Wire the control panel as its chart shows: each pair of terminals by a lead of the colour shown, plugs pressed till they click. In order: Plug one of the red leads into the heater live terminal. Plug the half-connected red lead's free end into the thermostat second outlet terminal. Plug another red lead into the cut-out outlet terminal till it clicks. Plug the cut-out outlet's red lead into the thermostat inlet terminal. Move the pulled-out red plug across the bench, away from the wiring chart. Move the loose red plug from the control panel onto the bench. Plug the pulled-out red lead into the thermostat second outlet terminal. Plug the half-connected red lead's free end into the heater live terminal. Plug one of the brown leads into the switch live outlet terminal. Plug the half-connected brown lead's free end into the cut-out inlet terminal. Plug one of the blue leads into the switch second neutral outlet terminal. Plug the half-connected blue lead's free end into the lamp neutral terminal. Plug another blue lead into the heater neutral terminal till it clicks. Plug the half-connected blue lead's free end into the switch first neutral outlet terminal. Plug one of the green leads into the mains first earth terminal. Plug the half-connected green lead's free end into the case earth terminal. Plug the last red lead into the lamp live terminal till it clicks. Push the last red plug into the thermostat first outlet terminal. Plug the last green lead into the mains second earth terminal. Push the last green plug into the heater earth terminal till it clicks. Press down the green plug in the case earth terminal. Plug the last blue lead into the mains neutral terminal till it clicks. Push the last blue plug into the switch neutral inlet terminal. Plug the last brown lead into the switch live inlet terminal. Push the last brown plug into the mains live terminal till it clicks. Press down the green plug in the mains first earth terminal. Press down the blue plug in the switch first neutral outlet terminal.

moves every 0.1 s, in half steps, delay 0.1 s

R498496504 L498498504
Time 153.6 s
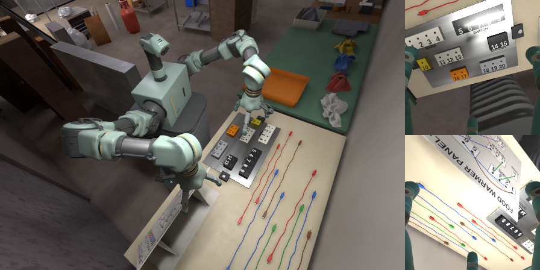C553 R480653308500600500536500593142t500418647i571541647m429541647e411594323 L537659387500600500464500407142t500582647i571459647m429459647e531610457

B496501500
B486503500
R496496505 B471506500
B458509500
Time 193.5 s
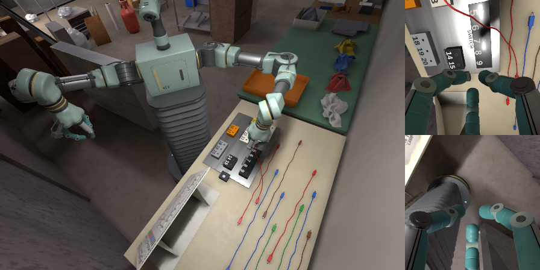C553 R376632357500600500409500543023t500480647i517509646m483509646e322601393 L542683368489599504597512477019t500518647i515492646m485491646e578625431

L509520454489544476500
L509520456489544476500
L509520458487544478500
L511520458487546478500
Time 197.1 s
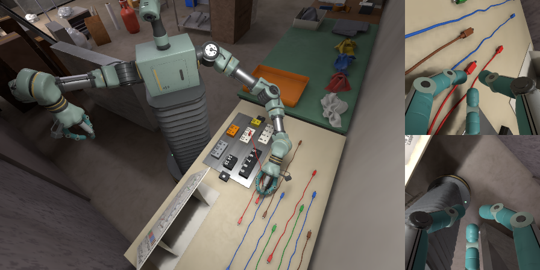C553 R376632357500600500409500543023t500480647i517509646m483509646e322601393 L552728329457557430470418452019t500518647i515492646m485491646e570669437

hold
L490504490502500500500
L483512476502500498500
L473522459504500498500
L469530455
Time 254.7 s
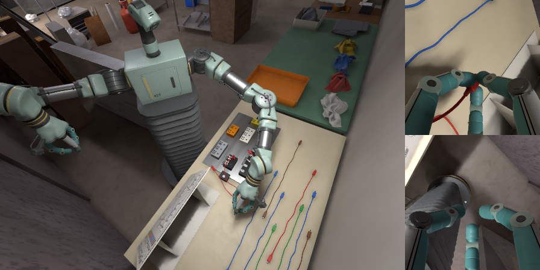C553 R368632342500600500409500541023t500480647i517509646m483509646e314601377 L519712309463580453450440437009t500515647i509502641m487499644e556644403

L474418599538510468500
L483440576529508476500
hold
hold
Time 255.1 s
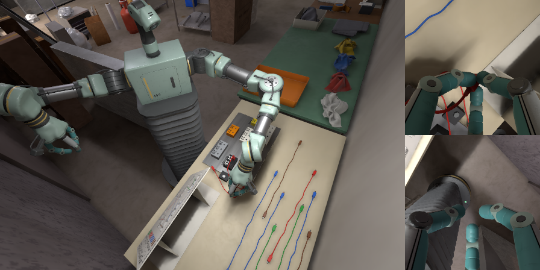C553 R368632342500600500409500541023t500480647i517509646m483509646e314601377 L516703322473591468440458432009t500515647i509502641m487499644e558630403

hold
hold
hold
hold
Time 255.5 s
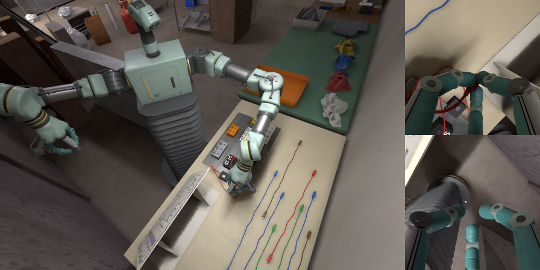C553 R368632342500600500409500541023t500480647i517509646m483509646e314601377 L516702323474592471439461431009t500515647i509502641m487499644e558628403

hold
L499498501
hold
hold
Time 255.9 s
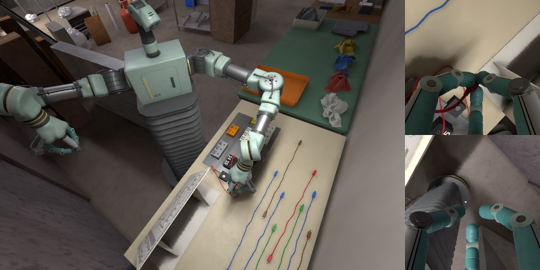C553 R368632342500600500409500541023t500480647i517509646m483509646e314601377 L516702323474592471439461431009t500515647i509502641m487499644e558628403

hold
hold
L488482538512506489500
L478466574522510480500
L469458605530514470500
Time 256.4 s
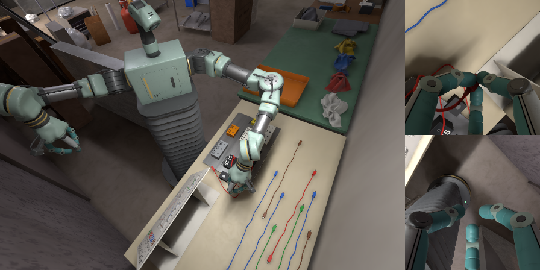C553 R368632342500600500409500541023t500480647i517509646m483509646e314601377 L514701326477594475436466431009t500515647i509502641m487499644e557625402

L464464617534516466500
L465476622534518463500
L465486622534520463500e462432473
L466492620531522463500e459442470
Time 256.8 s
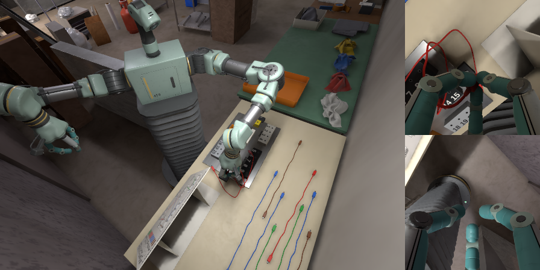C553 R368632342500600500409500541023t500480647i517509646m483509646e314601377 L510697343491599491427488433009t500515647i509502641m487499644e556616402

L465496619530524464500e451448464
L465498616529526463500
L465500613527528464500
L470506609524530464500
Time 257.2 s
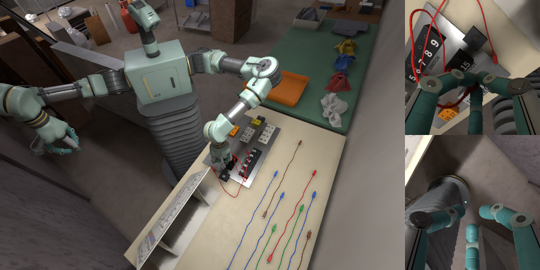C553 R368632342500600500409500541023t500480647i517509646m483509646e314601377 L504697363514599509418516445009t500515647i509502641m487499644e547606395

L470512603521532467500
L473524595518536467500
L477536584516538467500
L482552566513540469500
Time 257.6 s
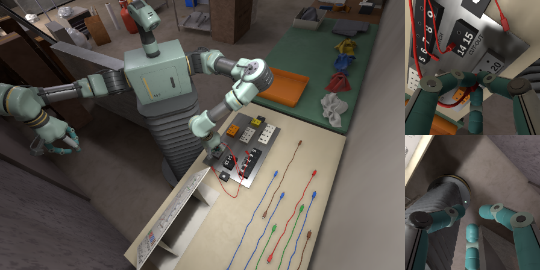C553 R368632342500600500409500541023t500480647i517509646m483509646e314601377 L501699377531594514415534461009t500515647i509502641m487499644e539604389

L487566548511538471500
L492576527507532478500
L497578514505524485500e444572459
L500568506e477574478
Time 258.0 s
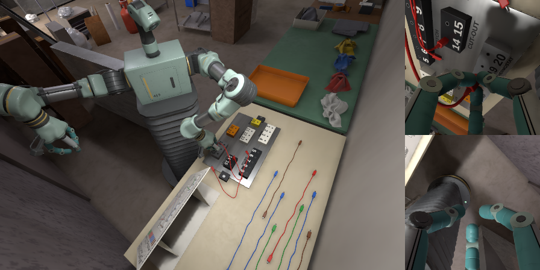C553 R368632342500600500409500541023t500480647i517509646m483509646e314601377 L499711384549587511415550481009t500515647i509502641m487499644e522612377

L501554504e495562488
L501534504e502542496
hold
hold
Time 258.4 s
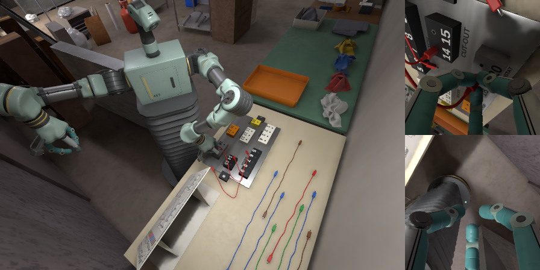C553 R368632342500600500409500541023t500480647i517509646m483509646e314601377 L499718384550586510416551484009t500515647i509502641m487499644e521620376

hold
hold
hold
hold
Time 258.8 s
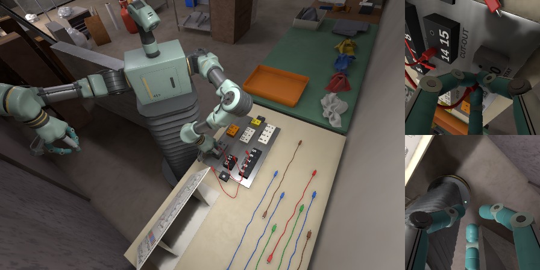C553 R368632342500600500409500541023t500480647i517509646m483509646e314601377 L499718384550586510416551484009t500515647i509502641m487499644e521620376

hold
L504498502
hold
hold
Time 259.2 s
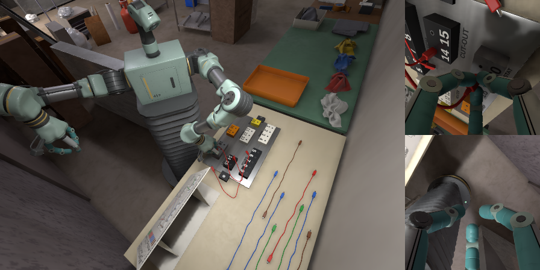C553 R368632342500600500409500541023t500480647i517509646m483509646e314601377 L499718384550586510416551484009t500515647i509502641m487499644e521620376

L503500503
hold
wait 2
L501502501497500497500
L503506500496500493500
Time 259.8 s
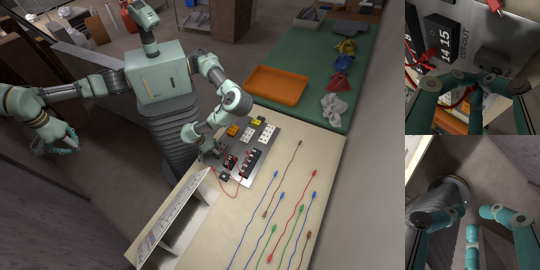C553 R368632342500600500409500541023t500480647i517509646m483509646e314601377 L499718384550586510416551484009t500515647i509502641m487499644e521620376

L503510500496500490500
L501510501498500491500
L503508503497500494500
L501506504
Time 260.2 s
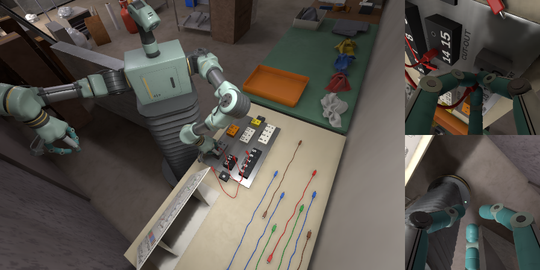C553 R368632342500600500409500541023t500480647i517509646m483509646e314601377 L499720384554584509418554483009t500515647i509502641m487499644e518622375

L503506503
L503506503
L501506501
L501508501
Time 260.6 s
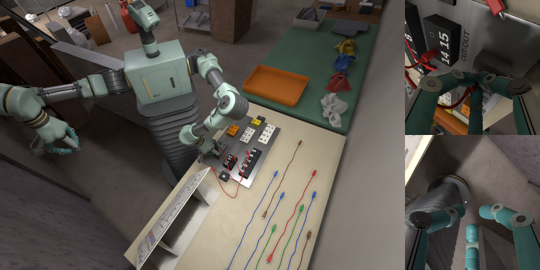C553 R368632342500600500409500541023t500480647i517509646m483509646e314601377 L500721384555583508418555483009t500515647i509502641m487499644e517623374

L500510503
L501510504
L503510503
hold
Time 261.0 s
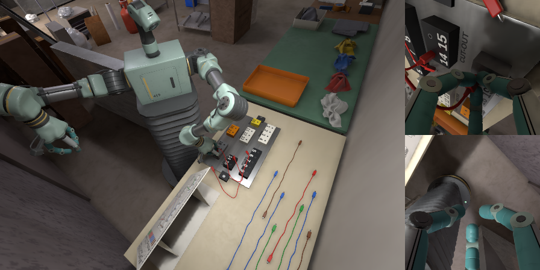C553 R368632342500600500409500541023t500480647i517509646m483509646e314601377 L499722384555583508419555482008t500514647i509502641m487498643e517624374

L503506503
hold
hold
L504506504
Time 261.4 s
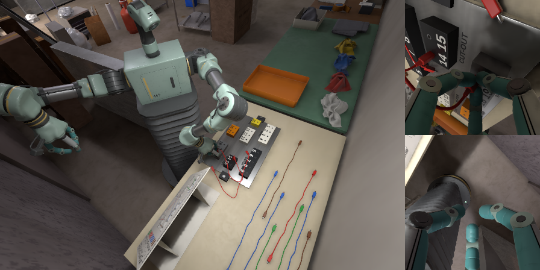C553 R368632342500600500409500541023t500480647i517509646m483509646e314601377 L499723384555583508419555482008t500514647i509501641m487498643e517624374

L504510504
L505512506
L505512506
L505512506
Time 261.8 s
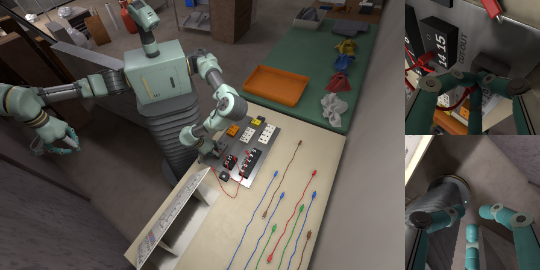C553 R368632342500600500409500541023t500480647i517509646m483509646e314601377 L499723384555583508419555482008t500514647i509501640m487498643e517625374

hold
L506512503
hold
L506508503
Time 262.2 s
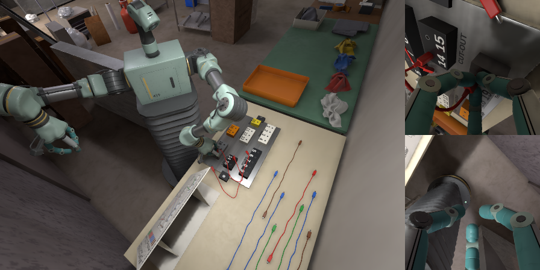C553 R368632342500600500409500541023t500480647i517509646m483509646e314601377 L499724384555583508419555482008t500514647i510501640m487498643e517625374

Lt500504501
Lt500506501
Lt500508501
L504504504t500503501i491501496m508502497
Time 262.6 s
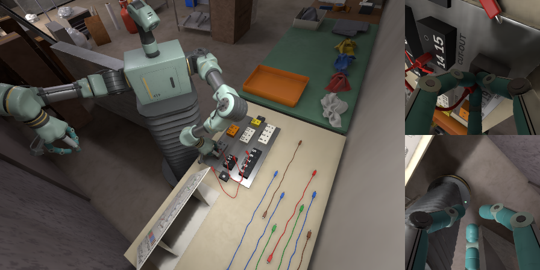C553 R368632342500600500409500541023t500480647i517509646m483509646e314601377 L500724384555583508419555482008t500514646i510502640m487498643e517626374

L503502503t500499501i500499500m501500500
L503496503498500507500t500500501i501499500m499499500
L506490503498500518500t500502500i502498500m498499500
L507484505496500531500t500504500i502498500m498498500
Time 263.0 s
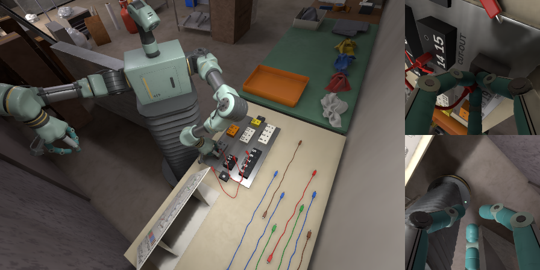C553 R368632342500600500409500541023t500480647i517509646m483509646e314601377 L500724384554584508418554482010t500514646i511501641m486497643e519625375

L507478505494500538500
L507478505494500541500m499499500
L506476503494502541500m501501500
L506478503494502541500t500503500i501499501m501500500
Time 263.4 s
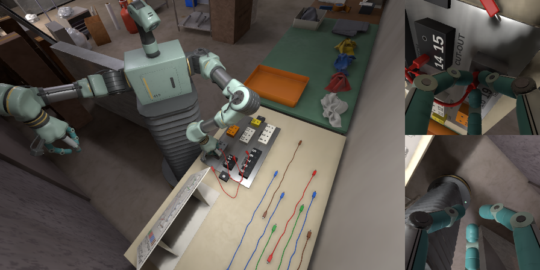C553 R368632342500600500409500541023t500480647i517509646m483509646e314601377 L500721384536593506409537481015t500517646i513499641m484495643e535621383

L504478502494500541500i502495504m500497502
L506478503494500541500t500503501i504493505m498495503
L506478503494500541500i504493504
L506482503494502532500m498497501e580512576
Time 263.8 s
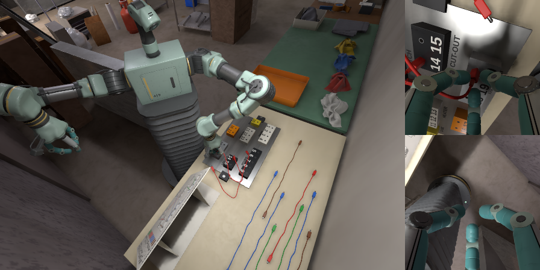C553 R368632342500600500409500541023t500480647i517509646m483509646e314601377 L500718384515599503403515481021t500521646i515494645m484492645e550620395

L506488503495500521500i502497501e550514552
L503494503498500510500
Lm499499501
hold
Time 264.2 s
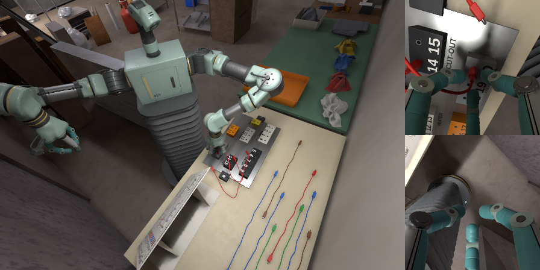C553 R368632342500600500409500541023t500480647i517509646m483509646e314601377 L500717384503600500402503481025t500521647i517490646m482490646e556622401

hold
L501504504t500495500i497501501m504502500
L503508506t500494500i492504501m505503500
L504510507t500494500i496502500m505503500
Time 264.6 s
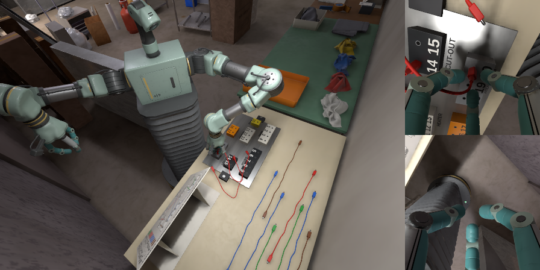C553 R368632342500600500409500541023t500480647i517509646m483509646e314601377 L500717384503600501402503481024t500520647i517490646m482490647e556622401

Lt500494500i494503500m505503500
Lt500498499i497502499m502501499
Lt500493497i489506495m510505495
L499498501t500498500i499501500m503501500
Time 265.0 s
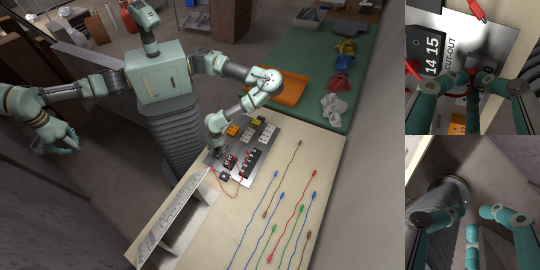C553 R368632342500600500409500541023t500480647i517509646m483509646e314601377 L501718385503600501402503481010t500513646i510494647m488493646e556623401

L497498503t500494498i493504496m507504497
L497500503t500491495i489507492m511506493
Lt500494497i491505495m508505495
Lt500496498i494503497m505503497
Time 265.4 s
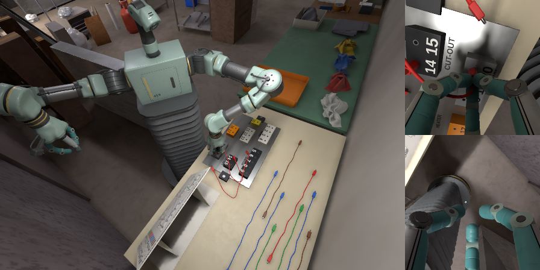C553 R368632342500600500409500541023t500480647i517509646m483509646e314601377 L500718385503600501402503481001t500509645i507496645m492495645e556623401

hold
Li495503498m505503498
Lt500497499
Lm504503498
hold
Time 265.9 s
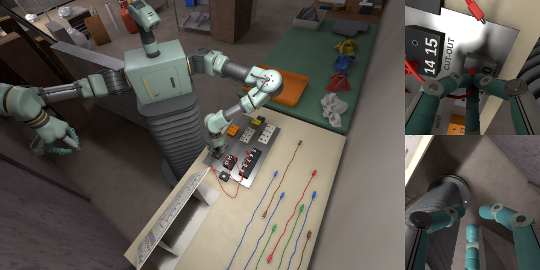C553 R368632342500600500409500541023t500480647i517509646m483509646e314601377 L500718385503600501402503481002t500509646i507496645m492495645e556623401

L501500501i496502498m504502498
Lt500498499i497502498m503502498
L503502500i498501499m502501499
L501506501t500499500m501501500
L501510501i499501500
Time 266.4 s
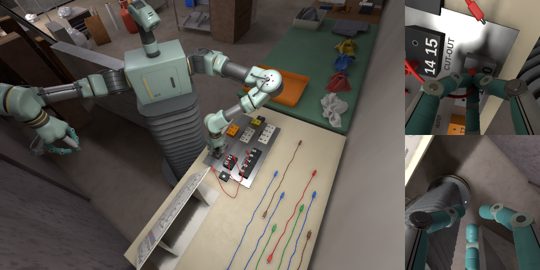C553 R368632342500600500409500541023t500480647i517509646m483509646e314601377 L500718384503600501402503481002t500510646i507496645m492495645e556623401

L503514503
L503516503m501501500
L503518503
L501520504t500499500i500500501m501500500
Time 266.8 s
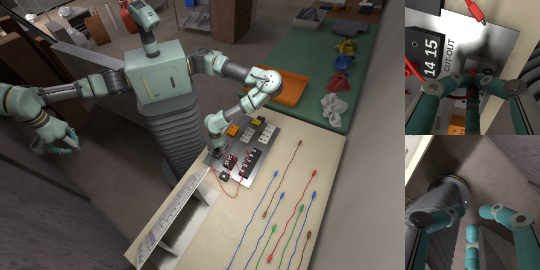C553 R368632342500600500409500541023t500480647i517509646m483509646e314601377 L500719384503600500402503481003t500510646i506496645m490495646e556624401

Li501500501
L501516504
L501510504t500501500
L501504504i501500502
